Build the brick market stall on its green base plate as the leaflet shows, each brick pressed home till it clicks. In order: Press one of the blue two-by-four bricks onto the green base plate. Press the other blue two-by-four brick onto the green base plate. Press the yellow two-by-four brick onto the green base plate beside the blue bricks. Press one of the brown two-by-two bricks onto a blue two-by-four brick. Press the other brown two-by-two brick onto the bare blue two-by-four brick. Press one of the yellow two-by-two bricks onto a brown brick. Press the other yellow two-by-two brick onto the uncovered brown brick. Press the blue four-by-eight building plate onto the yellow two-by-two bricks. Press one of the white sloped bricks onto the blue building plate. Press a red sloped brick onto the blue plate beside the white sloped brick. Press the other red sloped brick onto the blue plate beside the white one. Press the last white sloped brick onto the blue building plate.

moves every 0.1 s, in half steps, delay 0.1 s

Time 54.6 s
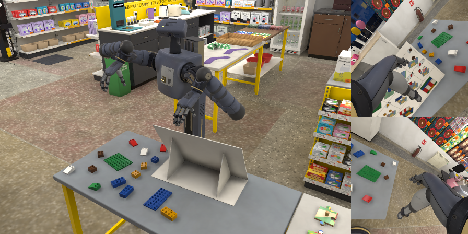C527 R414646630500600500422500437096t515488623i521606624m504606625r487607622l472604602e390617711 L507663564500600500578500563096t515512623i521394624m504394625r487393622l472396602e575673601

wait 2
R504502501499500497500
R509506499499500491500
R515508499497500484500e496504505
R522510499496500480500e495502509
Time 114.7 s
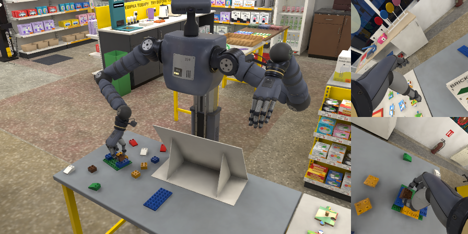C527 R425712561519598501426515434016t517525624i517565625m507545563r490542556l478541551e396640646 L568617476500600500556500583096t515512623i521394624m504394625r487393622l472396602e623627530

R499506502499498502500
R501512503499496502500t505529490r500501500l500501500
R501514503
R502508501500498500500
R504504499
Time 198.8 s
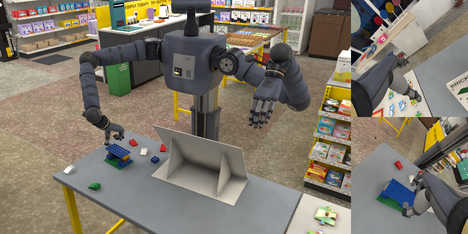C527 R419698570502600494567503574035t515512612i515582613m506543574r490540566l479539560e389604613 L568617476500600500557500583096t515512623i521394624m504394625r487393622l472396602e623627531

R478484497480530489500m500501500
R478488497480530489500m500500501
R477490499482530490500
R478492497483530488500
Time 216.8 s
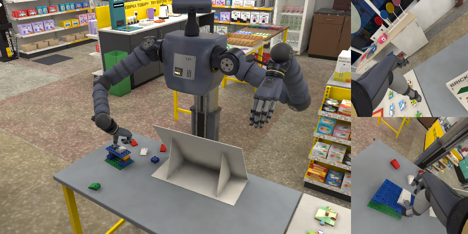C527 R428705572499600499566501575032t517516607i515581611m506544574r490540566l479539559e398640624 L569617477500600500557500583096t515512623i521394624m504394625r487393622l472396602e623627531

R509502510t494492506
R509488505t494493506
R506480502504498493500
R502476501504494495500t496498502
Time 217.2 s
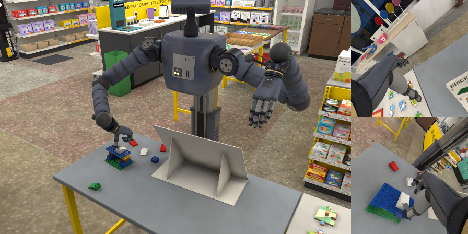C527 R429703573501600501566498575039t512508613i515581611m506544574r490540566l479539559e397640625 L568617476500600500557500582096t515512623i521394624m504394625r487393622l472396602e623627530

R501474504501486498500t502504498
R502478518500476500500t504505497e489476496
R504482533500470500500t504504497e482464498
R505492542500466500500t502502498e480462502
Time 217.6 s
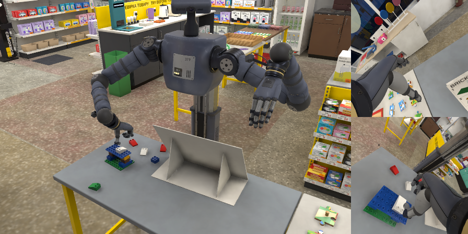C527 R430698576502600502556497583036t514511612i515581611m506544574r490540566l479539559e396637624 L568617476500600500556500583096t515512623i521394624m504394625r487393622l472396602e623627530

R507504549502462501500e487476506
R508514551502462501500e494490511
R509518549502462501500e493488508
R507522549502462501500e492486504
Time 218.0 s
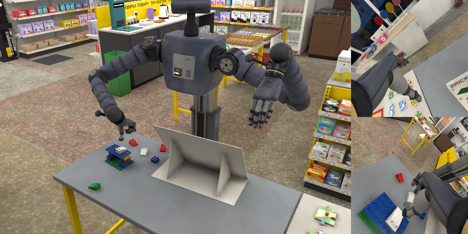C527 R431699586500600503532497595035t515513610i515581611m506544574r490540566l479539559e393632626 L568617476500600500556500583096t515512623i521394624m504394625r487393622l472396602e623627531

R507522547500462500500e496492505
R507524547501462498500
R507526547503462499500
R507528547502462501500e501506504
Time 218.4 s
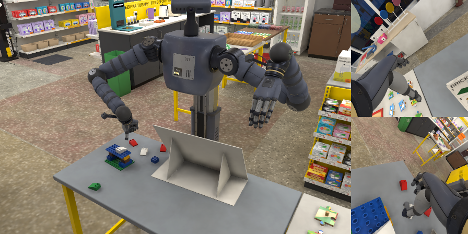C527 R432703595500600503507497600035t515513610i515581611m506544574r490540566l479539559e392630627 L568617476500600500556500583096t515512623i521394624m504394625r487393622l472396602e623627531

R506528544502464501500e498494493
R505528542502464501500e498496493
R505528540502462501500
R506530538502462501500
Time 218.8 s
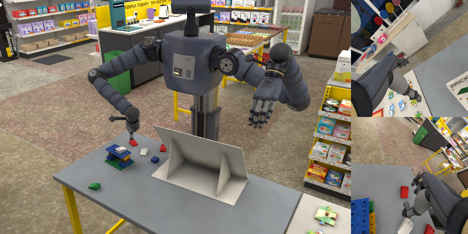C527 R433710605498600504476495597035t515513610i515581611m506544574r490540566l479539559e392630627 L568617476500600500557500583096t515512623i521394624m504394625r487393622l472396602e623627530

R505532534502462501500
R506530525503464499500
R503526516501466498500
R501520509500474500500
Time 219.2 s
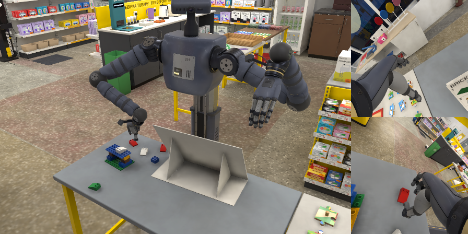C527 R434716612497600505451494587035t515513610i515581611m506544574r490540566l479539559e394634626 L568617476500600500556500583096t515512623i521394624m504394625r487393622l472396602e623627530

R501514504502482501500
hold
R500502500500498500500
hold
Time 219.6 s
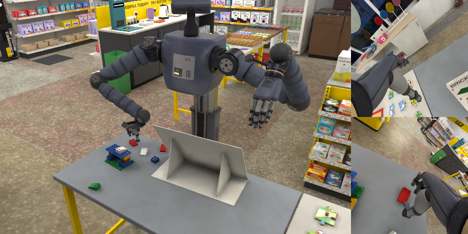C527 R434719612497600505441494581035t515513610i515581611m506544574r490540566l479539559e395635625 L568617476500600500556500583096t515512623i521394624m504394625r487393622l472396602e623627530

hold
R499512502
R499526502500498500500
R500532500
R501530498
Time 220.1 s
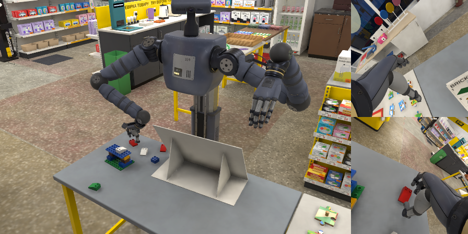C527 R434722613497600505441494581035t515513610i515581611m506544574r490540566l479539559e395636624 L568617476500600500556500583096t515512623i521394624m504394625r487393622l472396602e623627530

R500524500
R500516500t501504497i501496497
R500510500t501505496i501495497
R500506500i501495498
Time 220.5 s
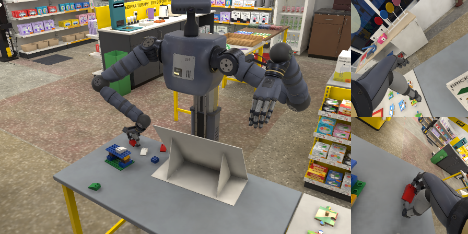C527 R434727612497600505441494580033t515514609i515580610m506544574r490540566l479539559e397639624 L568617476500600500556500583096t515512623i521394624m504394625r487393622l472396602e623627530

R500504500t501504499i500501500
R500506500t501505500
Rt500502500i500496499
Rt500507498i501490497m500500498r500500498l500501498
Rt501512497i502486495m500500497r500500497l501500497
R500504500t501514497m500500497r500500497l501500497
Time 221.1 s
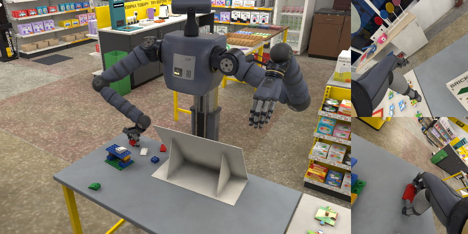C527 R434727612497600505441494580028t516518607i516576608m506544573r490540565l479539559e397639623 L568617476500600500556500583096t515512623i521394624m504394625r487393622l472396602e623627530

R499498502m500500497r500500497l501501497
R499490502m500500497r500500497l501500498
R500482500m500500497r500500497l500500498
R500474500t501514495i502489497m500500497r500501497l500500498
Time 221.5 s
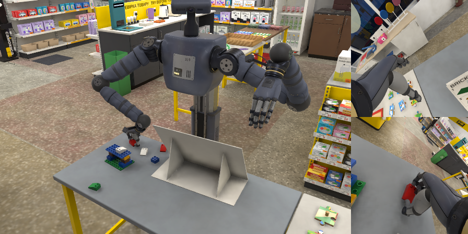C527 R435726613497600505441494580027t516518608i516575607m506545569r490540561l479540555e397639624 L568617476500600500557500583096t515512623i521394624m504394625r487393622l472396602e623627530

R500468500
R500464500m500500497r500501498l500501498
R500466500
R500472500
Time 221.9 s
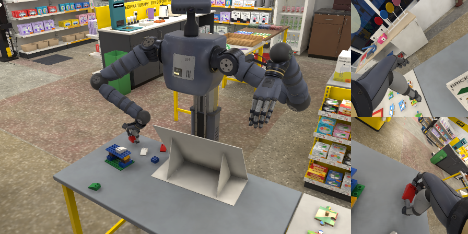C527 R435720613497600505441494580027t517519608i517576607m506545566r490541558l479540553e395636625 L568617476500600500556500583096t515512623i521394624m504394625r487393622l472396602e623627530

R500484500i501488497m500500498r500501499l500501499
hold
hold
Rr499501499
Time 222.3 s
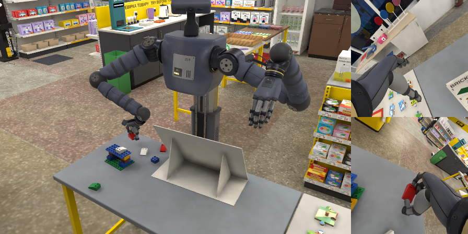C527 R435716613497600505441494580027t517519608i516576607m506545563r490542557l478541551e394634625 L568617476500600500556500583096t515512623i521394624m504394625r487393622l472396602e623627530

B499500500
B491500500
B476500499
B460500499
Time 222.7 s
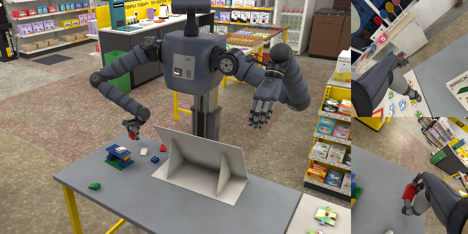C527 R435716613497600505441494580027t517519608i516576607m506545563r489542556l478541551e395634626 L568617477500600500556500583096t515512623i521394624m504394625r487393622l472396602e624627531

B451500499
B449500499
B455500498
B468500498
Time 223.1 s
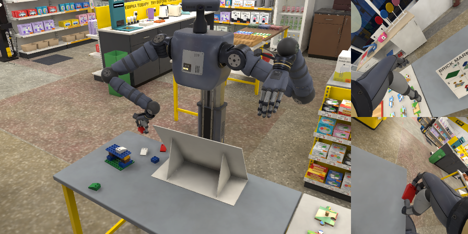C527 R448716632496600505441494580027t517519608i516576607m506545563r489542556l478541551e405634642 L581616496500600500557500582096t515512623i521394624m504394625r487393622l472396602e634627547

B486500499
hold
hold
hold
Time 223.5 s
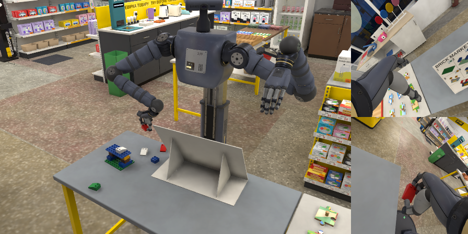C527 R451716636497600505441494581027t517519608i516576607m506545563r489542556l478541551e410634649 L583617499500600500557500582096t515512623i521394624m504394625r487393622l472396602e639627553

hold
hold
hold
hold
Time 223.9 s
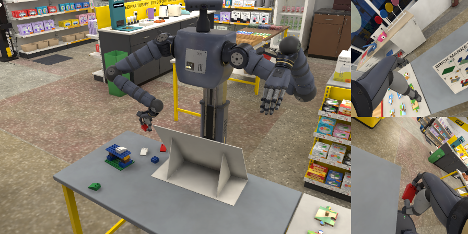C527 R451716637497600505441494581027t517519608i516576607m506545563r489542556l478541551e410634649 L583617500500600500557500582096t515512623i521394624m504394625r487393622l472396602e638627553

hold
hold
hold
R500496500500506500500
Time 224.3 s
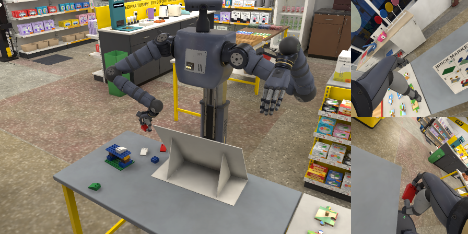C527 R450716636497600505441494581027t517519608i516576607m506545563r489542556l478541551e410634649 L583617499500600500557500582096t515512623i521394624m504394625r487393622l472396602e638627553

R497492497499514502500
R494490492497524501500
R494490487497530501500
R494490485497536501500
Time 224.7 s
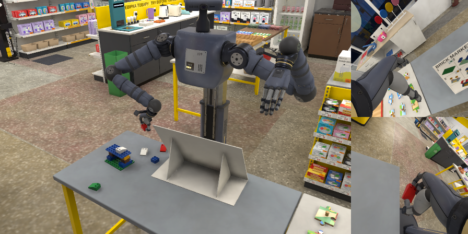C527 R450715635497600504452494587027t517519608i516576607m506545563r489542556l478541551e410633650 L583617499500600500557500582096t515512623i521394624m504394625r487393622l472396602e638627553

R493490485497538503500
R491490484497538503500
R491492482497538501500t499513494i502488497
R489492482497538501500
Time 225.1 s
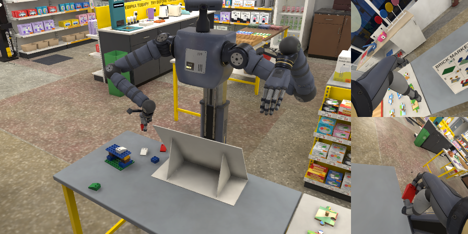C527 R448712632496600503478496597027t517519608i516576607m506545563r489542556l478541551e408632653 L583617499500600500557500582096t515512623i521394624m504394625r487393622l472396602e638627553

R489492482497538503500
R491492482495538502500
R491494484496538501500
R491494484497538501500
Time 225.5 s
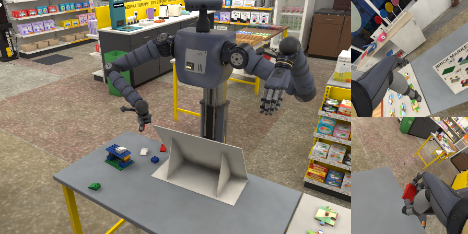C527 R446711628495600502502498600027t517520607i517576608m506545563r489542556l478541551e408630655 L583617499500600500557500582096t515512623i521394624m504394625r487393622l472396602e638627553

R491494482497538501500
R489494482496538501500
R489494482496538501500
R491494482496538501500
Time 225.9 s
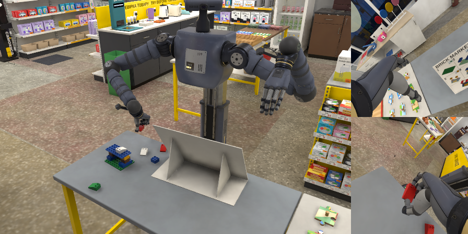C527 R444710624495600501534500594026t517520607i517577608m506545563r489542556l478541551e407629659 L583617499500600500557500582096t515512623i521394624m504394625r487393622l472396602e638627553

R491494482496538501500
R491494482497538501500
R491494482497538501500
R489494482496538501500
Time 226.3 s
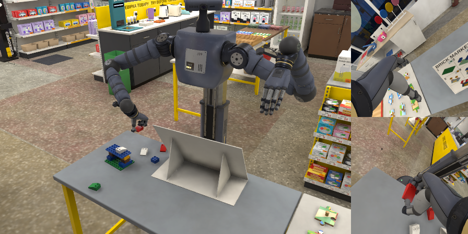C527 R442708620494600501559503581026t517520607i517577608m506545563r489542556l478541551e406628662 L583617499500600500557500582096t515512623i521394624m504394625r487393622l472396602e638627553

R489494483496538501500
R489494482496538501500e497488516
R489494482496538501500e497488516
R489494482496538501500e498492518
